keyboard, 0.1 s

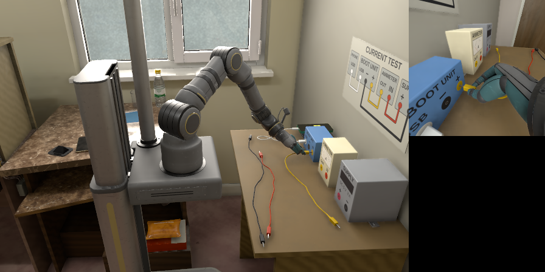R 360 657 1093, 73 68 1, 3 -2 -100, 0, tips 15 30 103, 14 49 105, 6 38 52. Base. Camera 693, -1 47 88, 100 3 0

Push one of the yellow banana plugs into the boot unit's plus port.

> d1 x1
